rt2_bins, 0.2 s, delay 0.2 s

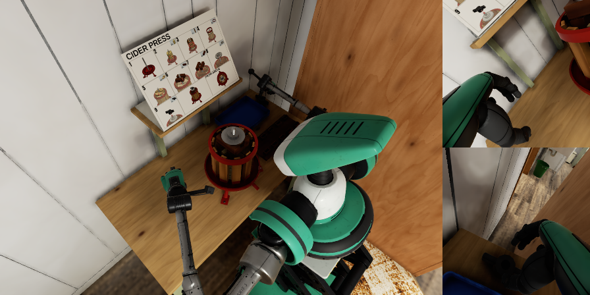R 676 -513 71, 25 0 -97, 0 -100 0, 50, tips 15 15 125, 24 79 125, 6 80 126, -10 41 66, -22 39 60. L 471 275 261, 26 -13 -96, -85 44 -29, 51, tips 15 -14 124, 23 -80 126, 7 -80 125, -10 -40 66, -22 -39 60. Base. Camera -8 522 1168, 43 -42 -80, -71 -70 -1

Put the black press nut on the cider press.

0 130 130 116 127 127 128 122 128 128 128 128 128 128 128 128 128 128 128 128 128 128 128 128 128 128 128 128 128 119 128 128 128 128 128 128 128 128 128 128 128 128 128 128 128 128 128 128
